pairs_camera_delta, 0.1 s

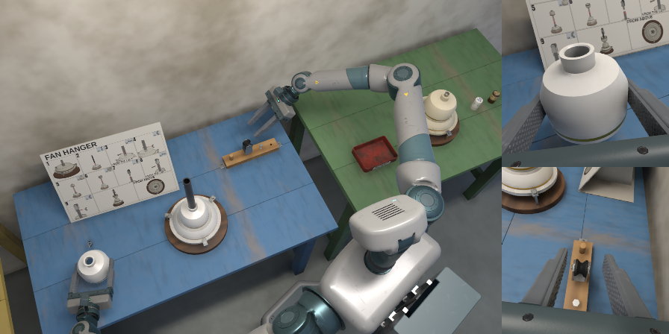R 13 -146 1755, -66 58 47, -40 -81 44, 50. L -530 334 1589, -14 -65 74, 99 -13 8, 102. Base. Camera 1655, 2 -48 -88

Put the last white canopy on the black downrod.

R: position x=+1 y=+15 z=+29 rotation rx=+0.0 ry=+0.1 rz=+0.0 grip=+7 | L: position x=+36 y=-29 z=-29 rotation rx=+3.9 ry=+9.6 rz=-7.5 grip=-10 | base forward=+0 left=+0 turn_left=+0.0
